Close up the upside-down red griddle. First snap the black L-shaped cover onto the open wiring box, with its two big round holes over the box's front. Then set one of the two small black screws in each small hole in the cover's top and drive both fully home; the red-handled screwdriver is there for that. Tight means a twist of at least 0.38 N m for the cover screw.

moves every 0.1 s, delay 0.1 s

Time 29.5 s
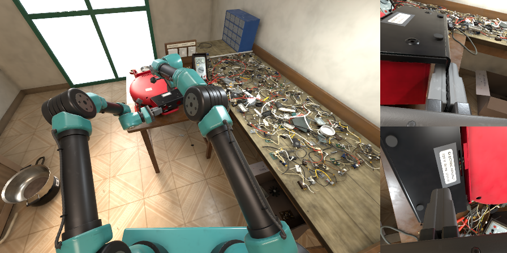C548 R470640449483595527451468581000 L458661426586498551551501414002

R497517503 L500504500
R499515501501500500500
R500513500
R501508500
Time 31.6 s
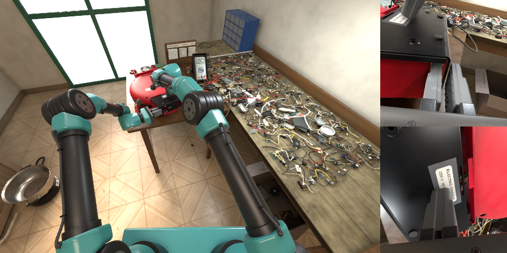C548 R468651451481593530452464580000 L456662425586500551551500414009

L485495493501500498500
L483491492502500496540
R499502501 L481484493503500494540
R498503503 L479480494504500493540
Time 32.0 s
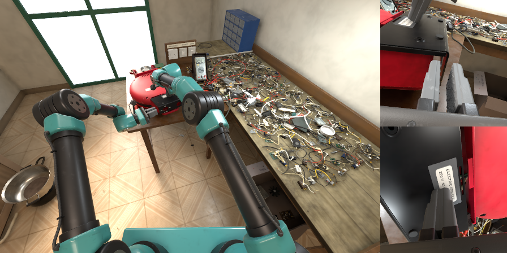C548 R468651451481593530452464580000 L450659422586495551551499414017

R497503505 L479477494505500492540
R497504507 L479477494505500491540
R497504508 L481478495504500492540
R498504507 L484481496504500493540
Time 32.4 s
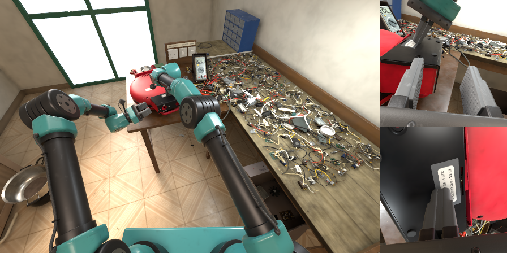C548 R467651454481594530452465580000 L440649420584481550551499414053

R500505505 L488487497503500495536
R500507504 L493493498
R500509503 L497497499501500499500
R500512502 L499499500
